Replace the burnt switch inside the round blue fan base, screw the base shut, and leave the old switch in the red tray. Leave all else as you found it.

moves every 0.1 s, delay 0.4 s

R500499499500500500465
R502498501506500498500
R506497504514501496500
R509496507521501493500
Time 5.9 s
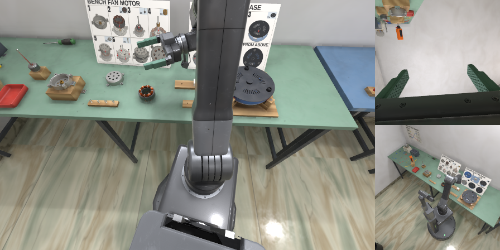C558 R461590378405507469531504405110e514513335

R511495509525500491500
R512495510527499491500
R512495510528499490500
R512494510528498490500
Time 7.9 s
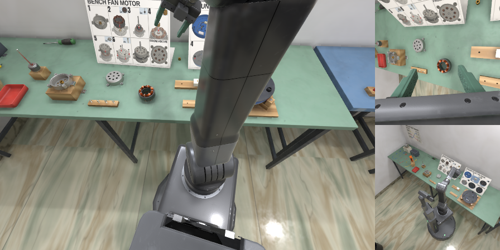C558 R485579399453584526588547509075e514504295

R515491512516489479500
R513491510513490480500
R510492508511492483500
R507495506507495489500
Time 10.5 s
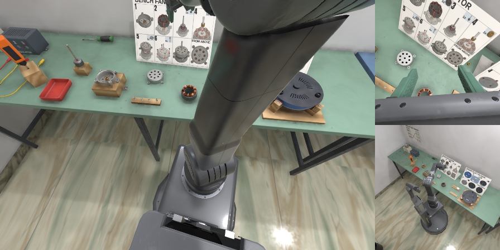C558 R497571409491582557586477546075e520504287

B483570514
B483570514
B484569514
B485567513
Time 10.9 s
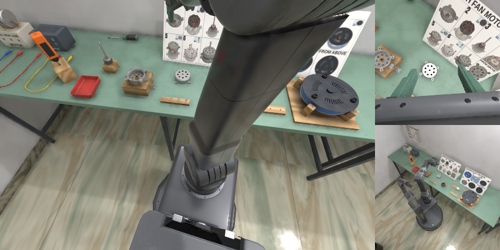C558 R497571409491582557586477546075e520504287

B485564512
B485560512
B486557511
B488553510
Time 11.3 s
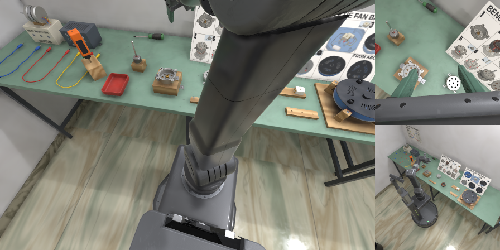C558 R497571409491582557586477546075e520504287

B489548510
B490542509
B492536507
B493530506
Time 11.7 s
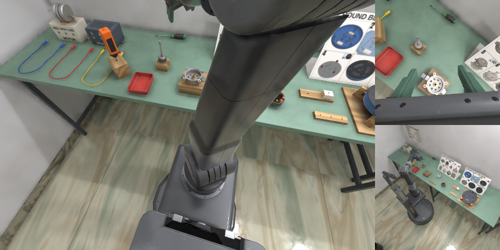C558 R497571409491582557586477546075e520504287

B494524505
B496517503
B498510502
hold
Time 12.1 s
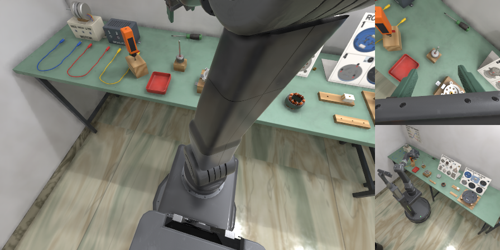C558 R497571409491582557586477546075e518504287

hold
R499500500
R488502504497500500500
R476505508495500500500
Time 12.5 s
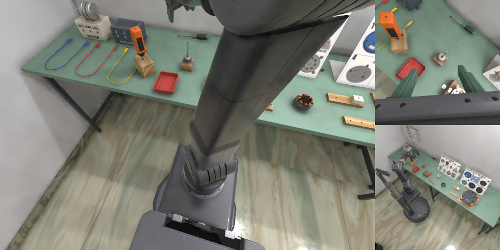C558 R497571409491582557586477546075e517504287

R463507513492499501500
R455508515490499501500
R451509517490499501500
R450510517490499502500
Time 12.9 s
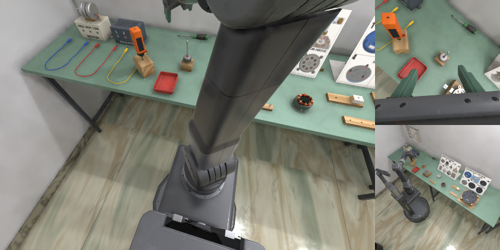C558 R493572411491583554586479547075e516504289

R452509516489499502500
R455508515490499501500
R464506511492500501500
R475504507495500501500
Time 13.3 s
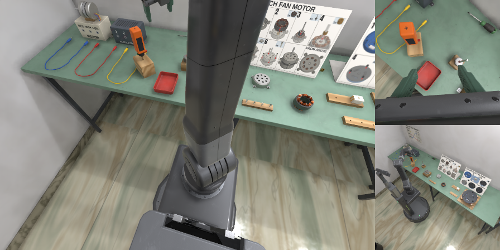C558 R474575417490590542585486550075e508505304

R488501503
hold
hold
R501499499
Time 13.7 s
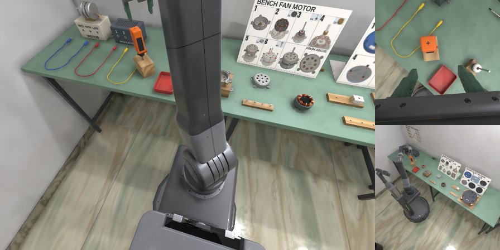C558 R456579424488595529586495552075e498509320

hold
hold
hold
R501498499
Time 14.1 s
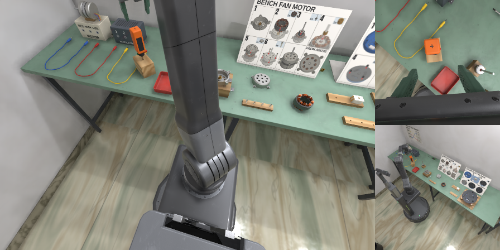C558 R454579424488595528585496552075e495510322

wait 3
R496508504495499498500
R491517510490499496500
R488523515488499494500
R487523515488499494500
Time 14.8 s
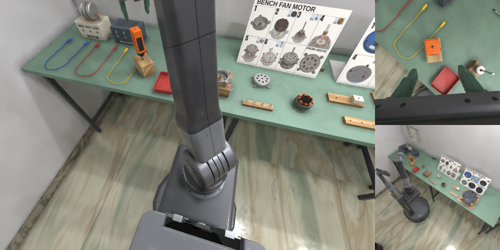C558 R454579424487595529585496552075e495510322

R487523514488499494500
R489523513489499495500
R493521509492499497500
R496519504496499498500
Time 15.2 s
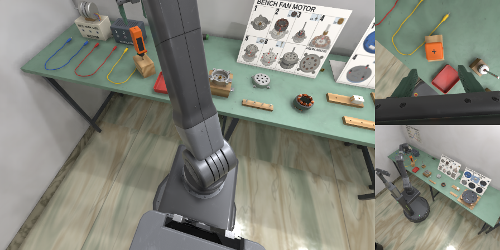C558 R450586429493599515584498554075e489516333

R499518500
R500518498500500500500
R500519498
R500521499
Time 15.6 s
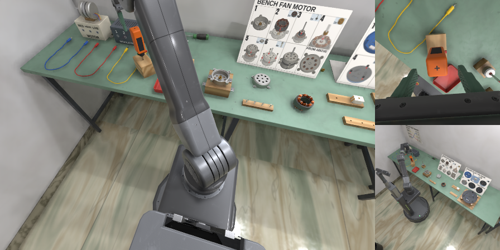C558 R446596434500600500583500555075e480527347

R500521499
R501518499
R501511498
hold
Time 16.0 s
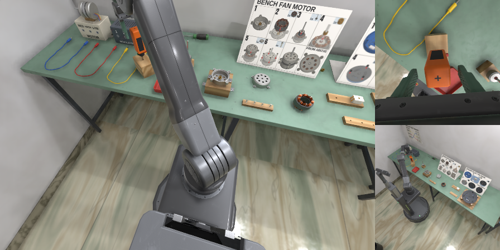C558 R445605435500600499583500555075e479529350

hold
hold
hold
R501499499500500500460
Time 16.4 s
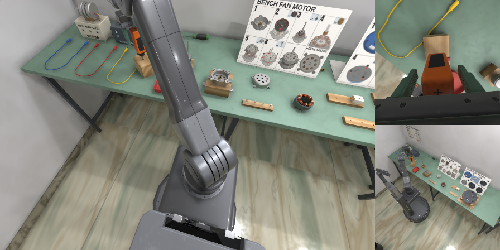C558 R445612434500600500583500555075e478530351

R501499499500500500460
R501499499500500500460
R500499499500500500460
R500499499500500500460
R501499499500500500490
R501497499500500501490
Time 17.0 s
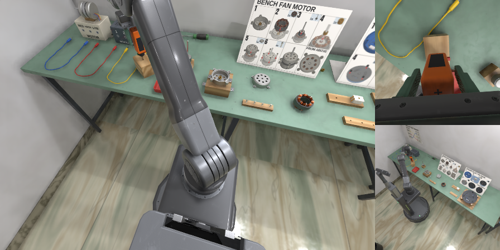C558 R445612434500600499583500555052e478530351

R501486499500500501490
R501473499
R501463498
R501459498501500500500
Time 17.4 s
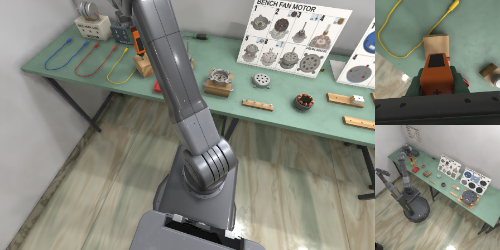C558 R445612435500600499583500555042e478530351

R503455495503500501500
R505454491506500503500
R507450485510500505500
R511450482512500506500
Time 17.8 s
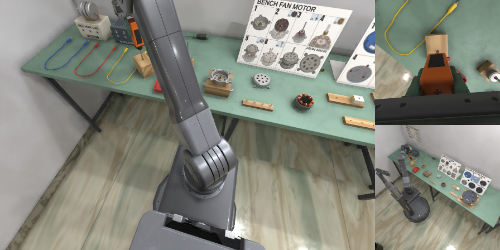C558 R445600434500600499583501555042e479529349

R520454480512498504500
R531463481510496501500
R543478482508495498500
R551491484506494495500
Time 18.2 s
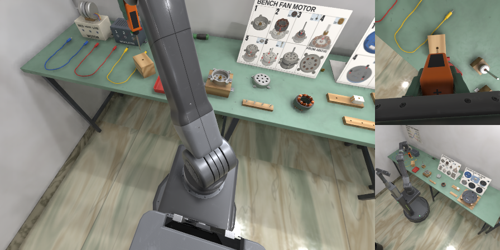C558 R447581430495599510583499555042e484521340

R555497485505493493500
R555498485504492492500
R556499484503492492500
R556499484503493492500
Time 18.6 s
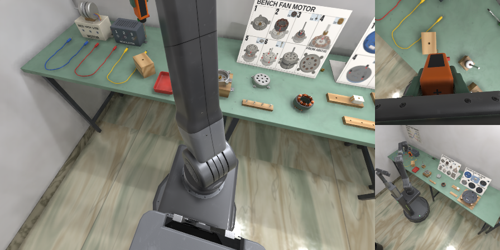C558 R462568422493597524580491560042e496510323

R555498485504493492500
R555498485504493492500
R555499485503493492500
R555499485503493492500
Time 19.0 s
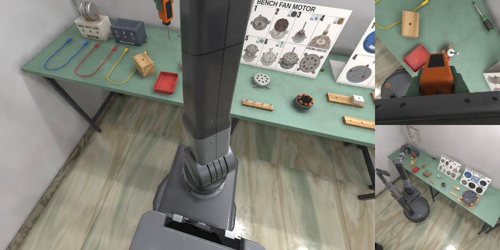C558 R486568416501596529570479568042e506506311

R555499485503493491500
R555498485503493491500
R555498486502493491500
R556498486502493491500
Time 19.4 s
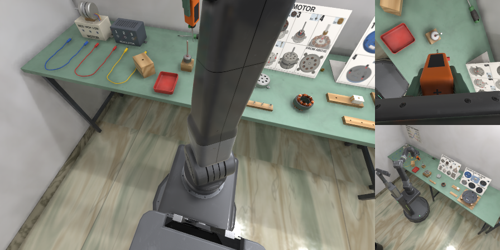C558 R509568409509594534560468573042e512504299

R555499485502494491500
R555498485503494491500
R555499486502494491500
R555499486502494490500
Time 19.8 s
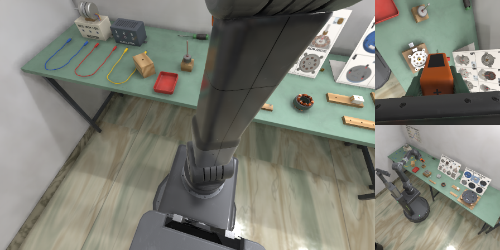C558 R533568403516591539547458578042e515504290

R554498486502494490500
R551498486501494491500
R541499489501495493500
R529499493501497494500
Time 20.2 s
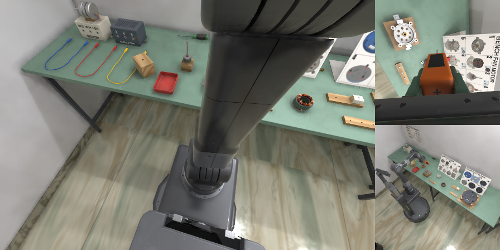C558 R556568396524587544533451580042e514504284

R515498497
hold
hold
R500499500
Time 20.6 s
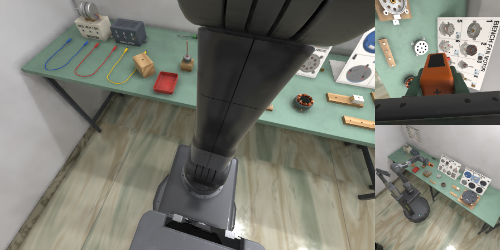C558 R576568390530583548520446582042e512504284

hold
B500497500
B500490500
B500482500
B500475500
